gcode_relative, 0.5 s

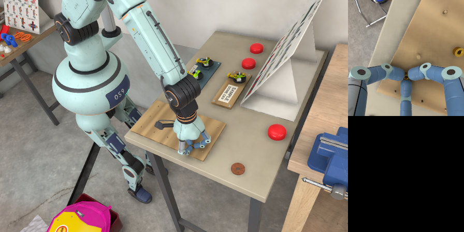R 495 -149 0, -1 0 -100, 9 100 0, 9, tips 0 -12 133, 11 6 133, -11 6 133. Base. Camera 820 -603 744, -44 54 -72, 86 49 -16

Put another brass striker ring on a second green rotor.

G91 G1 X0.0 Y0.0 Z0.0 A0.0 B0.0 C0.0 S0.0
M100 (thumb) 0.0 12.3 -7.2
M100 (index) -13.6 -8.2 -11.8
M100 (middle) 15.2 -8.9 -12.8
